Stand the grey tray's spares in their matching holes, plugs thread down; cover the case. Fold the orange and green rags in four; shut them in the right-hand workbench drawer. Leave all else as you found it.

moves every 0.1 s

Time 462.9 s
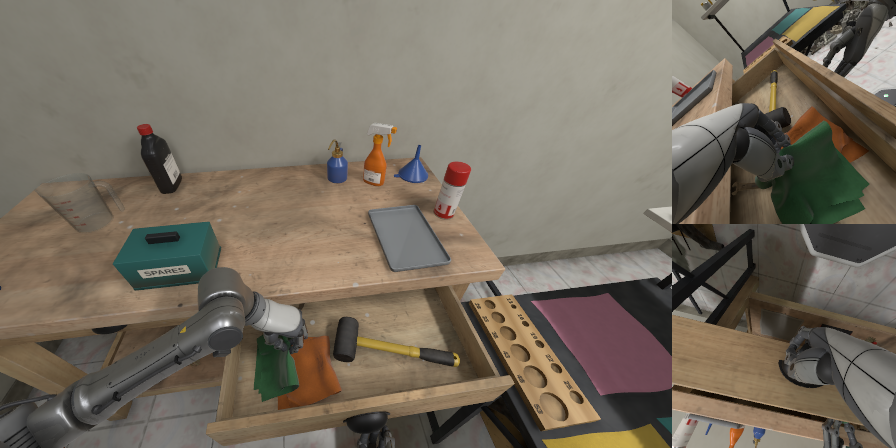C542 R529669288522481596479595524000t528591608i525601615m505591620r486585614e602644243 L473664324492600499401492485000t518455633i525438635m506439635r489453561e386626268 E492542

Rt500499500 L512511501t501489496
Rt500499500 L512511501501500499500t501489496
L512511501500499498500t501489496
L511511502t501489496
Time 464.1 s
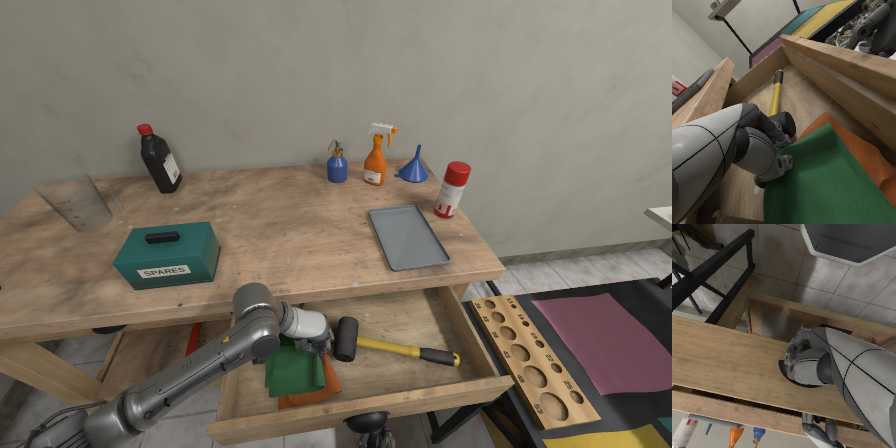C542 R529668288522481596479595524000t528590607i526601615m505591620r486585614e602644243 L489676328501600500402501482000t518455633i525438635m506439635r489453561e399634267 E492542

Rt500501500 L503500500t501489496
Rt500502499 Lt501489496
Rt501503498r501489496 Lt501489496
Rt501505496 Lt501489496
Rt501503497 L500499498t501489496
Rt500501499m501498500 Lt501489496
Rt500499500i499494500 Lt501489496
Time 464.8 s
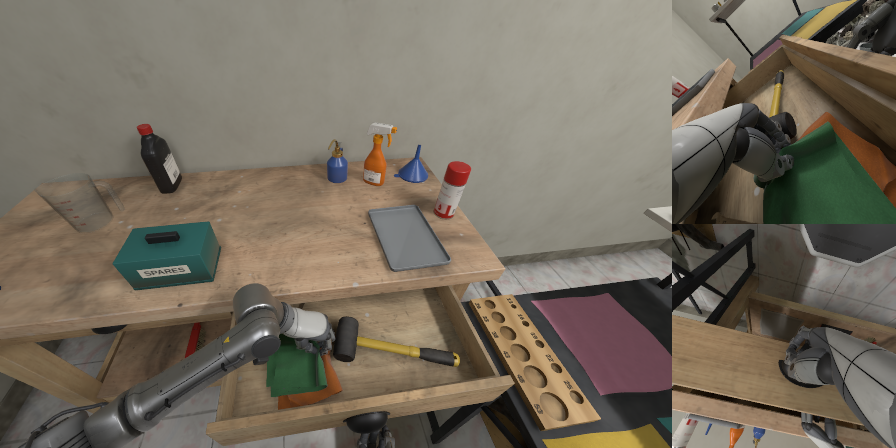C542 R529669288522481596479595524000t528591608i525601616m506591620r486585614e602644243 L489676328502600500402502482000t518455633i525438635m506439635r489453561e399635267 E492542

Rt500499499 Lt501489496
Rt500499500 Lt501489496
Rt500500499m500499499 Lt501489496
Rt500500501i500495499 Lt501489496
Rt500501499 Lt501489496
Rt500501500 Lt501489496
Lt501489496
Rt500500501 Lt500490496m500506497
Rt500501499 L499499498t500496499i499504499m500502499r500502503
Rt500501500m500499499 L498498498t499505501i500499500m500498500r500503507
Rt500501499 L498497498t498512502i500494501m500493501r500502507
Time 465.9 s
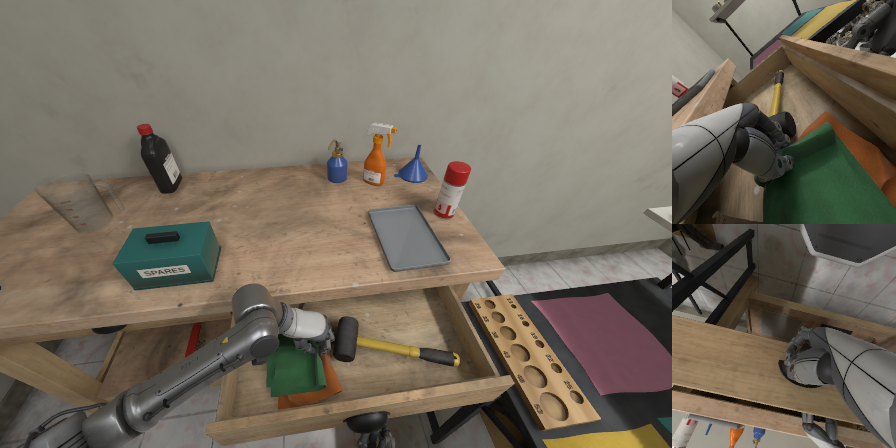C542 R529669288522481596479595524000t528590608i525601615m505591620r486585614e602644243 L488676328502600500402502482003t517457633i525438635m506438635r489456565e398634267 E492542

Rt500501500 L498496498t498509501i500497500m500496500r500501506
Rt500501499 L497494499t498509501i500495500m500495500r500500505
Rt500499500 L498491499t500502500i500499500m500499500
Rt500500499i500495500m500498498 L499488498t499504500i500496500m500496500
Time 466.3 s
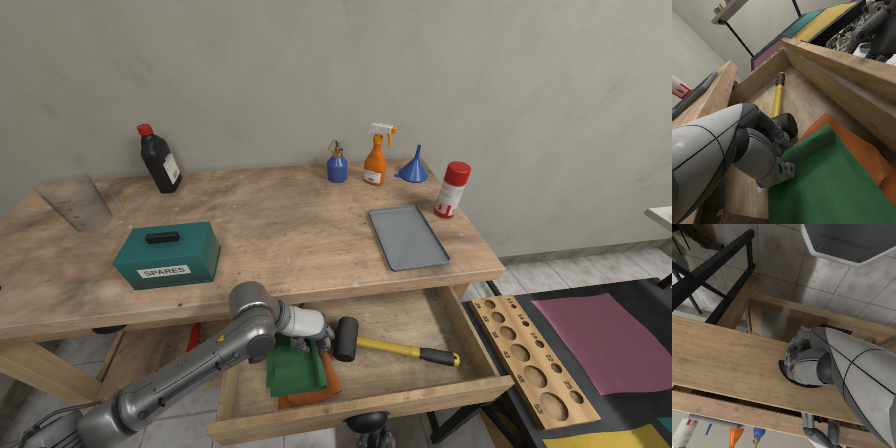C542 R529669288522481596479595524000t527590607i525601615m505591620r486585614e602644243 L487674328502600500402502482018t516466634i525433635m506432635r489456571e397634267 E492542

Rt500499500 L499485497t500502500i500498500m500498500
L499480497t499505500i500495500m500495500
L499476497t500502500i500498500m500498500
Rt500501500 L499473497t499504500i500495500m500496500e499495508
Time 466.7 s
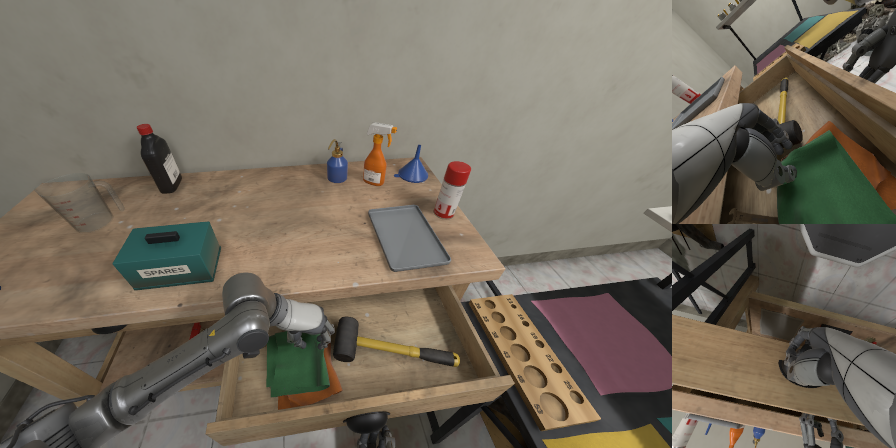C542 R529669288522481596479595524000t527589607i525600615m505591620r486585614e602644243 L487665327502600500402502482026t515470634i525429635m506428635r489456571e395632269 E492542

Ri500495500 L499471497t500502500i500498500m500498500
Rm500499499 L497471498500500501500t499505500i500495500m500495500
L493470498t500502500i500499500m500498500
Rt500502500 L491466499t499505500i500496500m500496500
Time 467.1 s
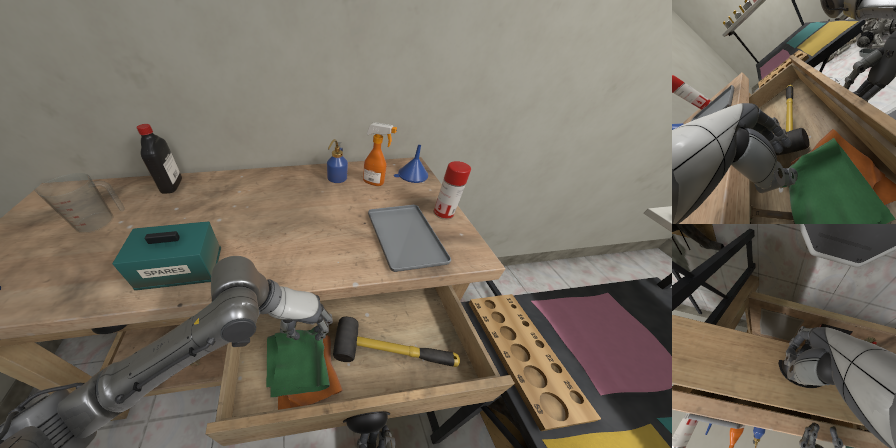C542 R529668288522481596479595524000t527590607i526600615m505591620r486585614e602644243 L484652327501600501402502482033t515474634i525425635m507424635r489456571e393628273 E492542

Rm501499499 L490465498t500502500i500499500m500499500
Rt500502499 L486465499499499501500t499505500i500495500m500495500
Rt501503498 L481468499t500501500i500498500m500498500
Rt501505495 L477471499500499501500t499504500i500495500m500495500
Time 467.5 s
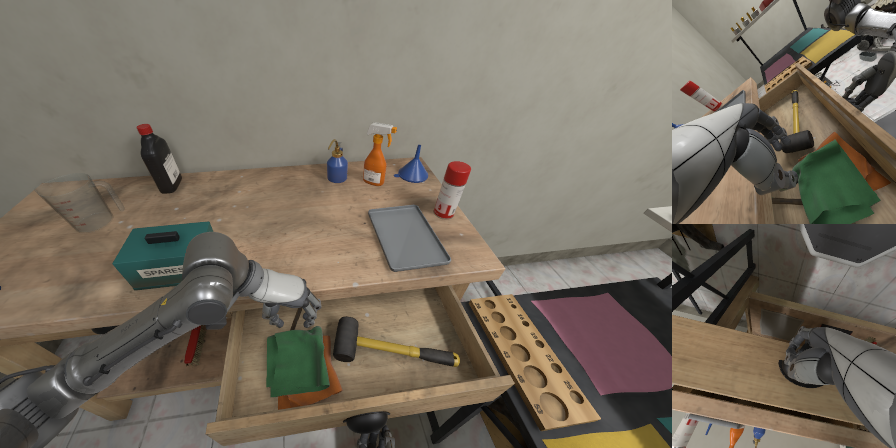C542 R529668288522481596479595524000t528591608i526601616m505591620r486585614e602644243 L477638327501600500402501481041t514477634i525421635m507420635r489456571e387621277 E492542

Rt501504496 L473475499500498500500t500502500i500499500m500499500e481484497
Rt500501498r502490496 L469479500500497500500t499505500i500496500m500496500e479485492
Rt500499500 L467483500500497500500t500502500i500499500m500499500e477484488
Rt500499499m500498500 L466484500500497501500t499504500i500495500m500496500e477483487
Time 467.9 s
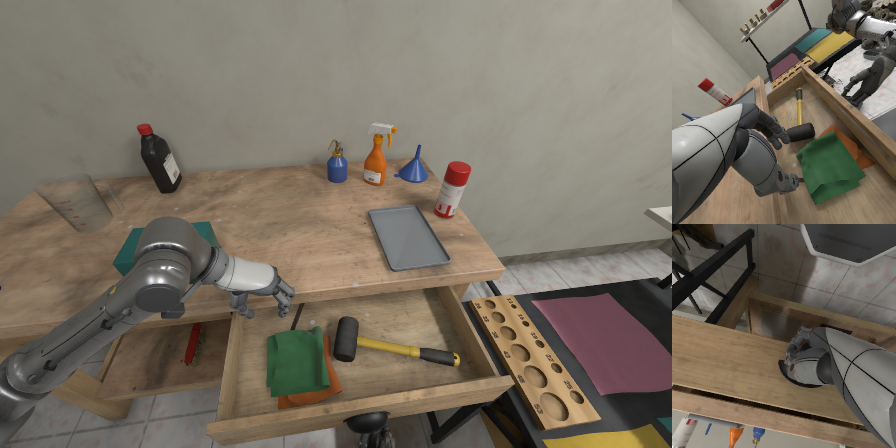C542 R529669288522481596479595524000t528591607i526601616m506591620r486585614e602644243 L463630327501600500403501477047t513481634i525418635m507417635r489456571e377614273 E492542

Rt500499500 L466485501500497501500t500501500i500498500m500499500
Rt500500499 L466486501499497500500t499504500i500495500m500495500
Rr501490496 L466486500499497500500t500502500i500499500m500499500
Rt500500501 L466486500500497500500t499505500i500496500m500496500
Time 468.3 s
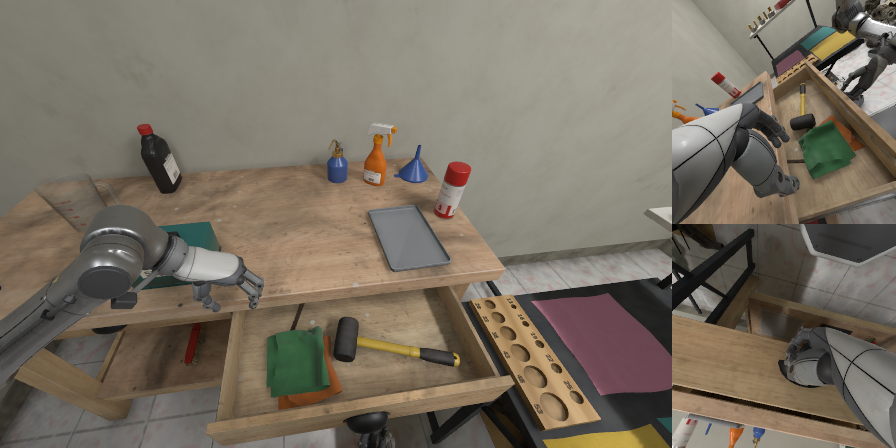C542 R529669288522481596479595524000t527590607i526600615m505591620r486585614e602644243 L448624328501600500404501472054t513484634i526414635m507414635r489456571e368606266 E492542

Rt500501500m500499499 L468487500500497501500t500502500i500499500m500499500
L473488500500498501500t499504500i500496500m500495500
Rt500501500 L478490500500498500500t499506500i500493500m500493500
Ri499494499 L484492499t499508500i500492500m500492500e495495493
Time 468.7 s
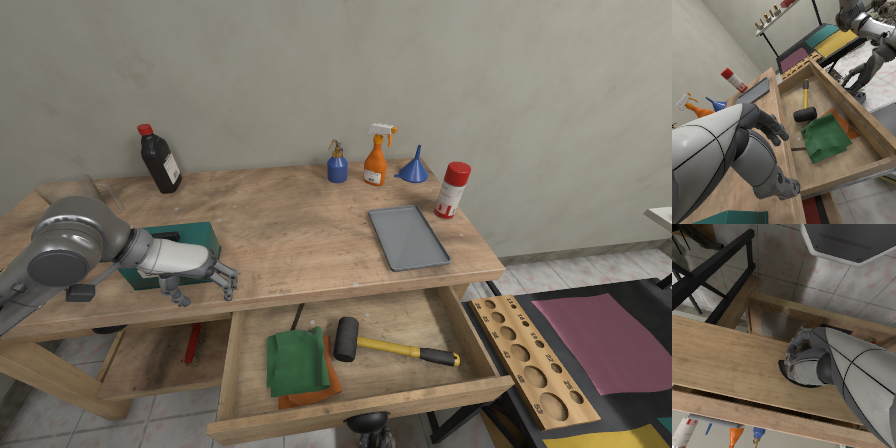C542 R529669288522481596479595524000t528590607i526601616m505591620r486585614e602644243 L436619329501600500405501469066t512490634i526408635m507408635r489456571e361599260 E492542

Rt500502499 L490495499500499501500i500494500m500494500
Rt500502500 L497497499
Rt501504498 L500498498
Rt501505496i500494500r501490496
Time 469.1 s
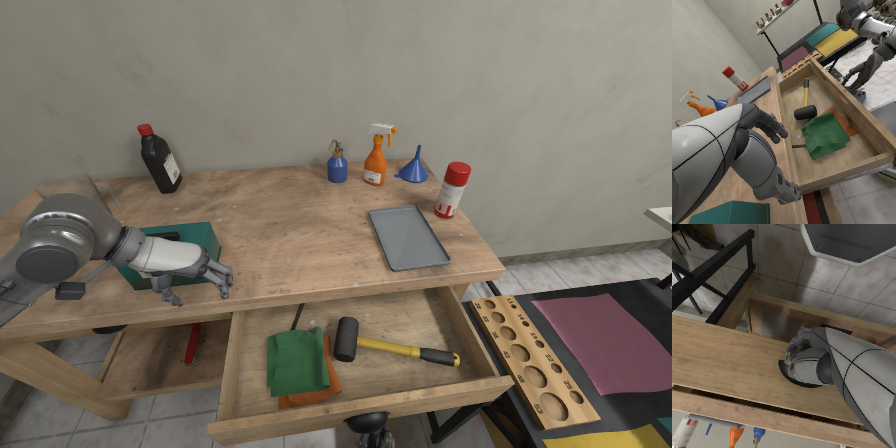C542 R529669288522481596479595524000t528591608i525601615m505591620r486585614e602644243 L434619329500600500405500469074t511494634i526404635m507404635r489456571e360599259 E492542

Ri500494500
Rt500500499m500498498
Rt500499499
Rt500498500r500490496 L502499498
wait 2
Rt500501499m500499499r501490496
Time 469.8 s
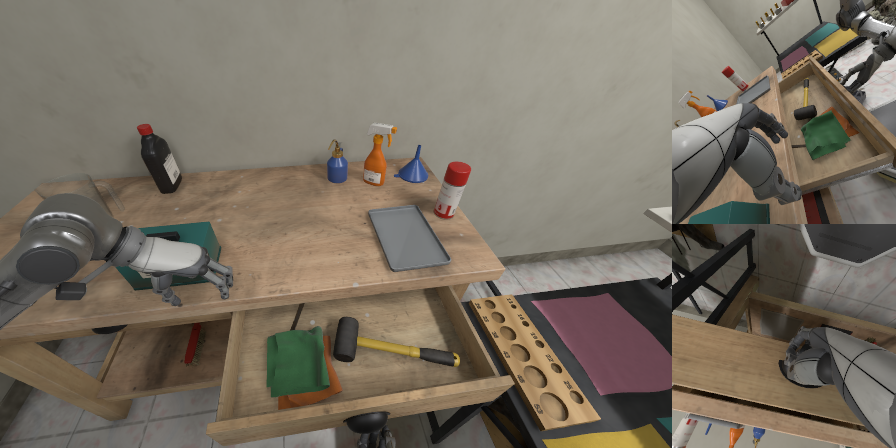C542 R529669288522481596480595524000t527590607i525601616m505591620r485585614e602644243 L434619329500600500405500469074t511494634i526404635m507404635r489456571e360599259 E492542

hold
Rt500501500
R500498495
R500498498
R499498502
R499498506
R498498512t500501500m501499500 L501499500
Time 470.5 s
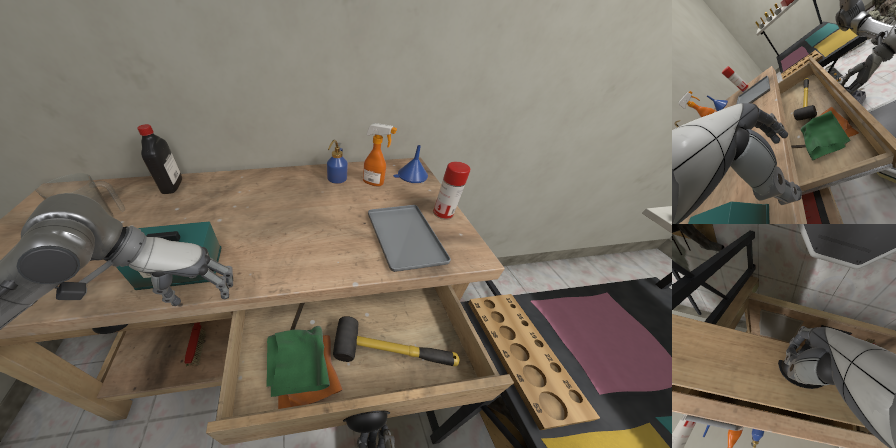C542 R529669290521482596480595522000t528591606i526602615m505590619r486583613e602644245 L434619329500600500405500469074t511494634i526404635m507404635r489456571e360599260 E492542

R497498518
R497496524t500501501m500501501
R496495530r499496502e498500522
R496495533t500502500r499497503
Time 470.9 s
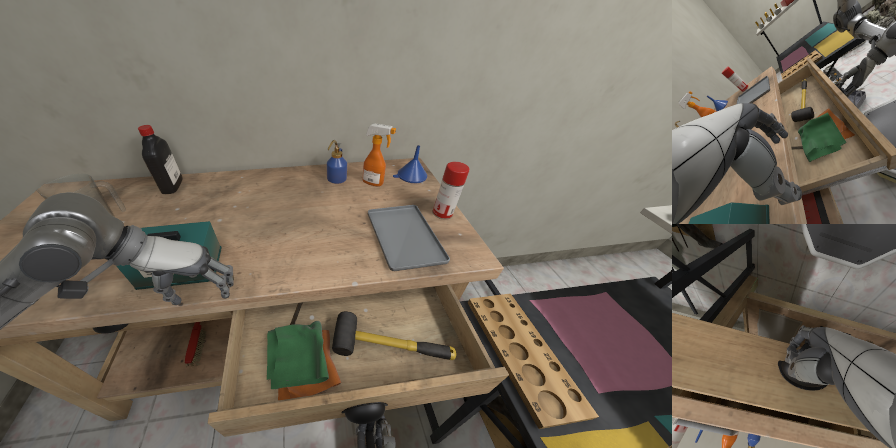C542 R527670296519484597480596520000t528594605i526603615m505590620r487580609e602644250 L434619330500600500405500469074t511494634i526404635m507404635r489456571e360599261 E492542

R496495532t500502499i499493501r499498504
R496495531t501502498r499499504
R496495530t500501498r498500505
R496495531t500502498r498501505
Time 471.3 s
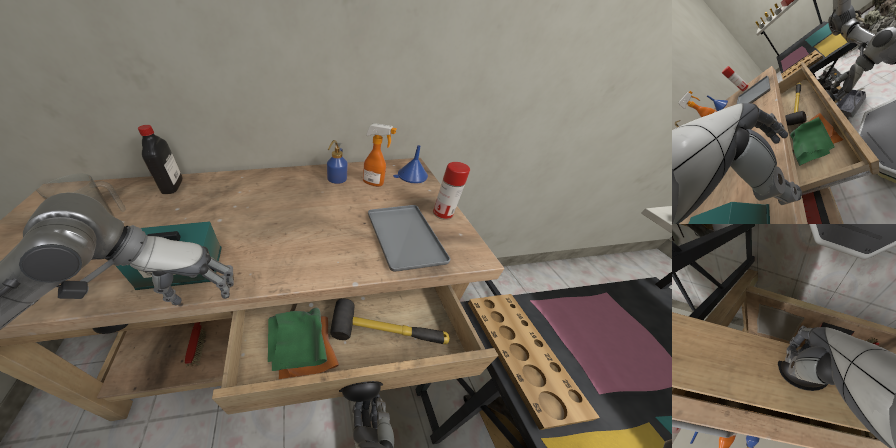C542 R526670305518484597480596520000t528594606i526604616m505591620r487580610e601644256 L434619330500600500405500469074t511494634i526404635m507404635r489456571e360599260 E492542

R496495531t500498501r498502506
R496494531r498503506
R496494531t499498501e494500520
R496494531t500499501i499492500r498504506e493500521
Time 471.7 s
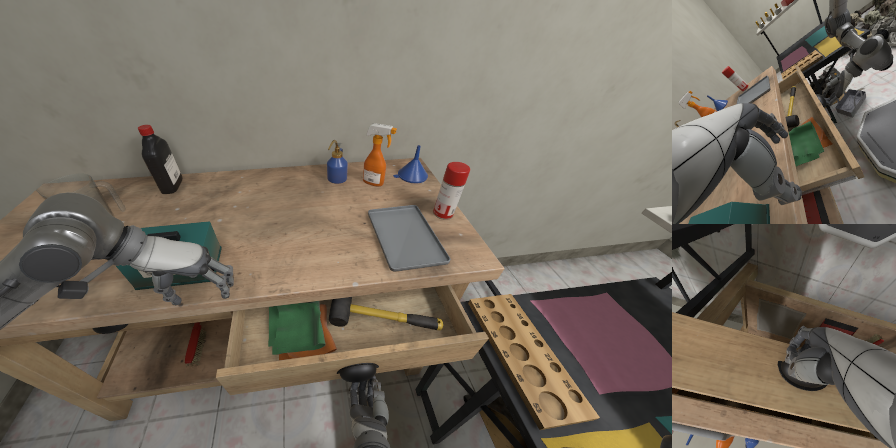C542 R525670316518484597480596520000t528593606i526603616m505591620r486582612e600644262 L434619330500600500405500469074t511494634i526404635m507404635r489456571e360599260 E492542

R496494531t499498503r498503505
R496494531r499503505
R496495531t500499502
R496496530t499498504
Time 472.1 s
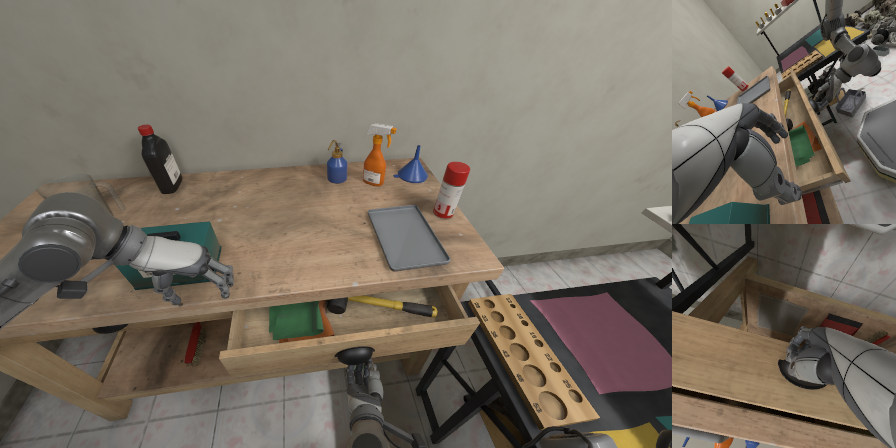C542 R523670326518484597479596520000t529595603i525603616m505591620r485586617e598643268 L434618330500600500405500469074t511494634i526404635m507404635r489456571e360599260 E492542

R496496530t500499503r500499501
R497496531t500501501i499492500r499500500
R497496531t500499502r499499500
R497496531t499496505
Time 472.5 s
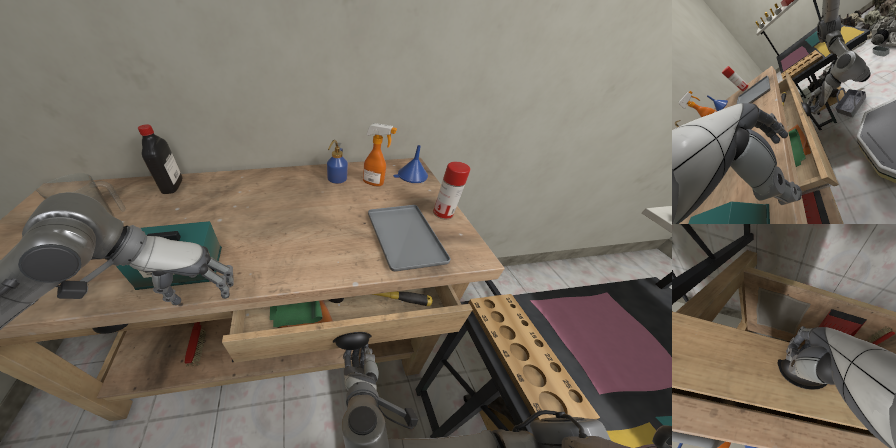C542 R522670336518484597479596519000t529597602i525603617m505590619r486586615e597642273 L434619330500600500405500469074t511494634i526404635m507404635r489456571e360599260 E492542

R497496531t498493507r499499501
R497496531t498492508e492496520
R497496531t498491509r499499501
R497495531t498491510m500502502
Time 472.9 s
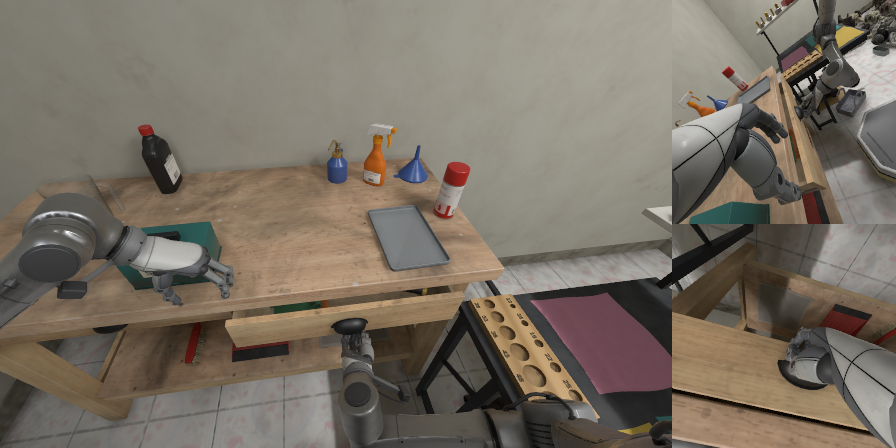C542 R520670346518484597479596519000t529596602i525601617m505590619r486585615e595641279 L434619330500600500405500469074t511494634i526404635m507404635r489456571e360599260 E492542

R497495530t497491511
R497495530t498495508i500493499r499500500
R497495529t499496506
R497495527t499498504m500503502
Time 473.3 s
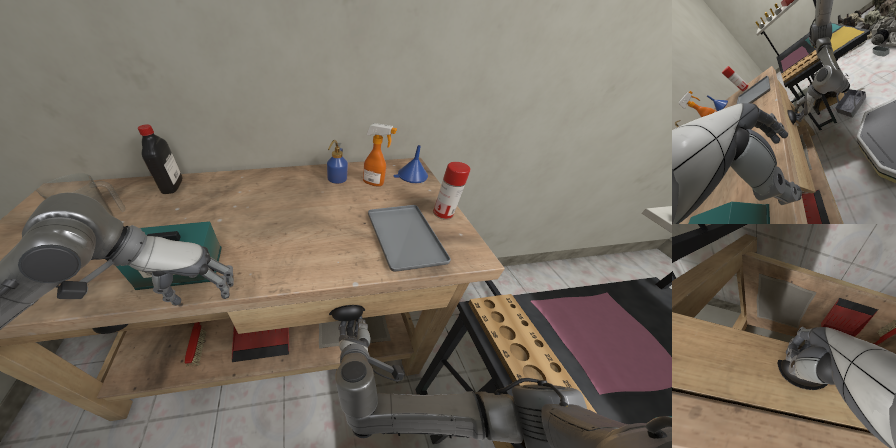C542 R519670355519484597479596520000t529597602i526601618m505590619r485585615e593640284 L434619329500600500405500469074t511494634i526404635m507404635r489456571e360599260 E492542

R498495524t500499503i499493499r500499500
R498496520t499497505m500503503
R499496516t498494506
R499496514t498493507
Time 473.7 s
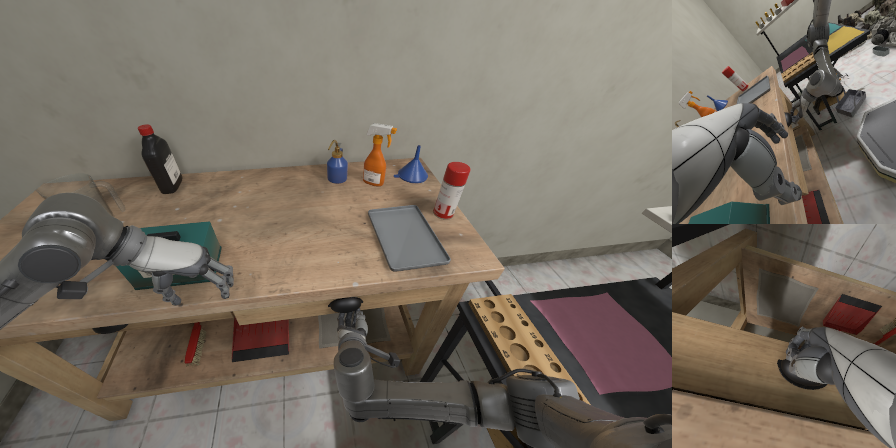C542 R518670361519485597479596519000t529597602i526602618m506590619r486585614e591639287 L434619329500600500405500469074t511494634i526404635m507404635r489456571e360599260 E492542

R500496514t498491509
R500495515t499495506
R500495514m499505504
R500495513t498494508
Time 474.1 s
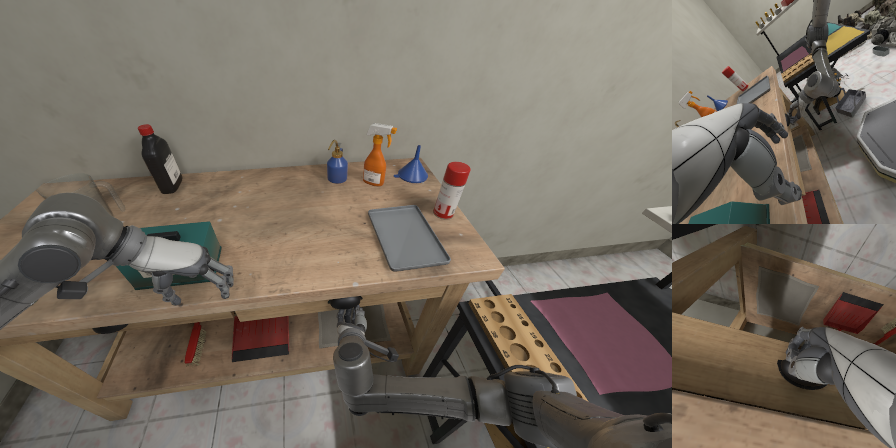C542 R518670363519485597479596519000t529596601i526601617m506589619r486585614e590639289 L434619329500600500405500469074t511494634i526404635m507404635r489456571e360599260 E492542

R500495513t498495507i499493499
R500495512t498493508
R500495511t499495505m499506504
R500495510t499495506
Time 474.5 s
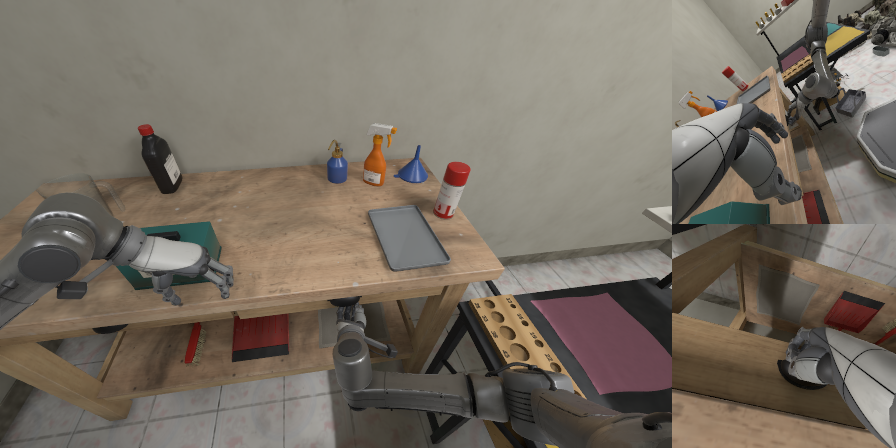C542 R517670365519485597479596519000t529596602i525600617m506590619r486585615e590639290 L434619329500600500405500469074t511494634i526404635m507404635r489456571e360599260 E492542

hold
Rt499496505
Rt499495507m498506504
Rt499496506
R500496509t499495506
R500496510t499497505m498506504r500498499
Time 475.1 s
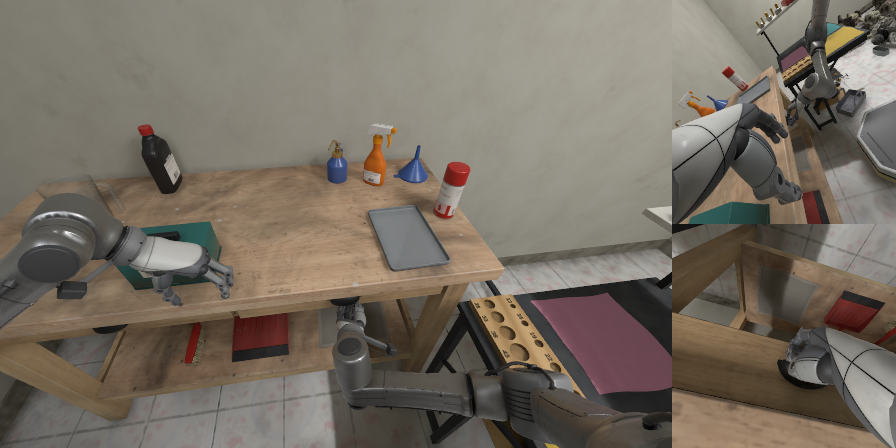C542 R517670366519485597479596519000t529596602i525600617m505590620r485585615e590638290 L434619329500600500405500469074t511494634i526404635m507404635r489456571e360599260 E492542

R500496511t499496506
R500496512t498493508m498507504
R500497512t499496505
R500497512r500498500
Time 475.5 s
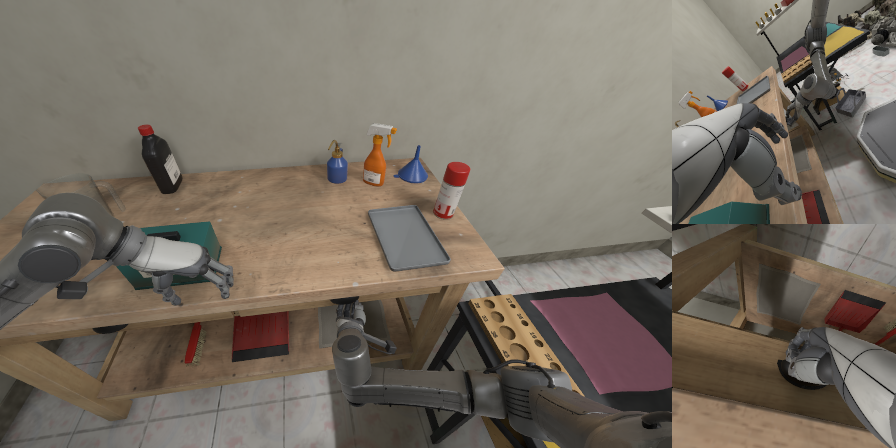C542 R517670367519485597479596519000t529595602i525600618m505590620r486585614e589638291 L434619330500600500405500469074t511494634i526404635m507404635r489456571e360599260 E492542

Rt499497505i500493499
R500496512t499496507
Rt499496506
Rm498509505
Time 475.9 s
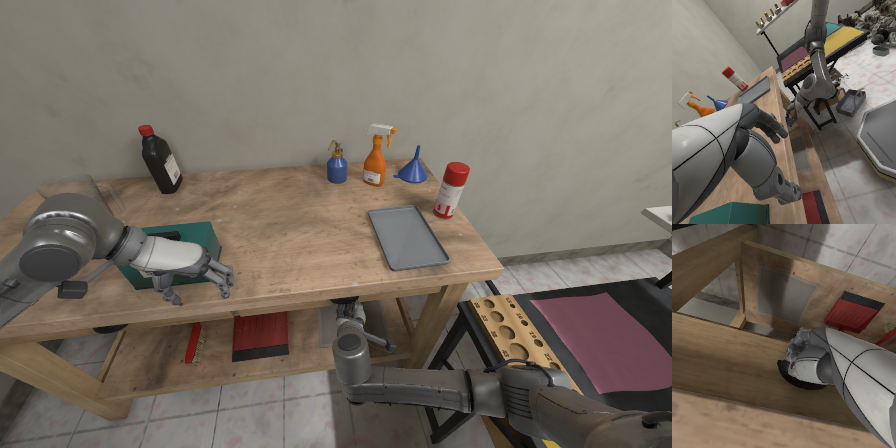C542 R517670368518486597479596518000t529596601i526599618m505589619r486584614e589638291 L434619330500600500405500469074t511494634i526404635m507404635r489456571e360599261 E492542

hold
Rt498492510m498510505r500499501
R500496511t499495507
R500496508m498511506
R501497503t499495506
R501498500
R501500498t498493507
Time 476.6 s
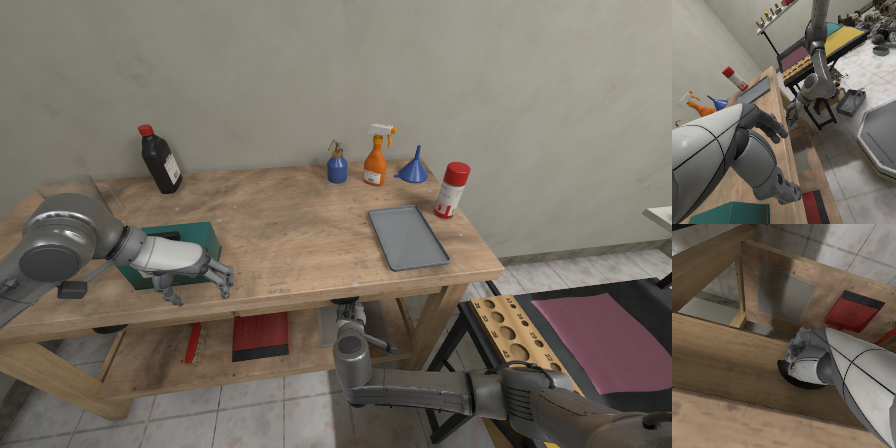C542 R517670366519485597479596519000t529595603i526599618m505591622r486585615e590638290 L434619330500600500405500469074t511494634i526404635m507404635r489456571e360599260 E492542

R501504498t499497504i499494499m498510503
R501508498t499497504
R501510498m499507501e497501501
R501510499t500499503m500505501r500501500
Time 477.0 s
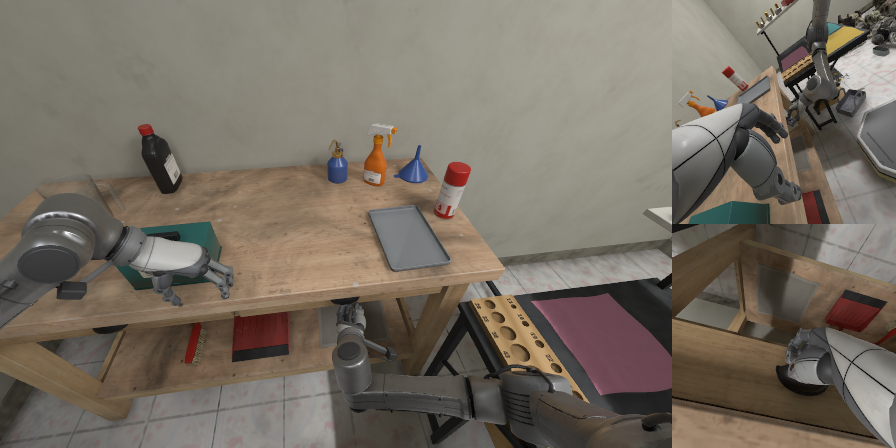C542 R518673365520483597478595521000t528593604i526599618m503597624r486583615e589639289 L434619329500600500405500469074t511494634i526404635m507404635r489456571e360599259 E492542

R502511499t499498504m501501499
R501511498t499498503m501500499
R501508495m501497498
R502504490t500498502m501494497
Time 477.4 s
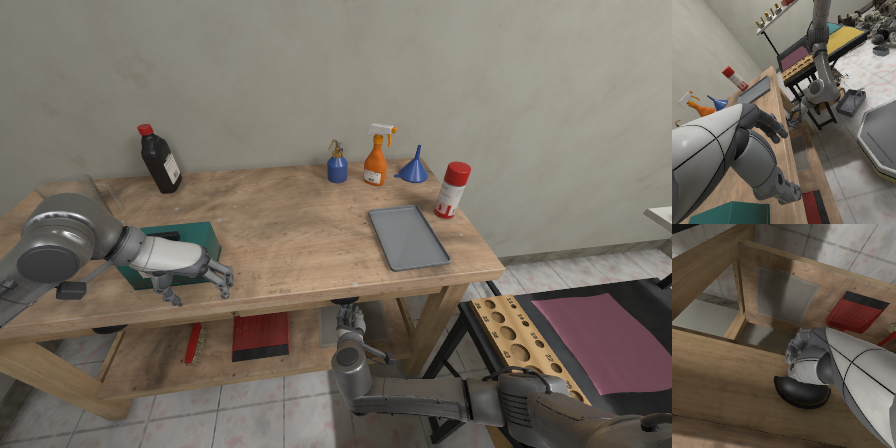C542 R518677364520483596478595522000t528593605i526599618m504597622r486584615e588640287 L435619329500600500405500469074t511494634i526404635m507404635r489456571e360599259 E492542

R504501484t499498503m501494498
R504500478
R504497474499498499500
R505493472498497498500
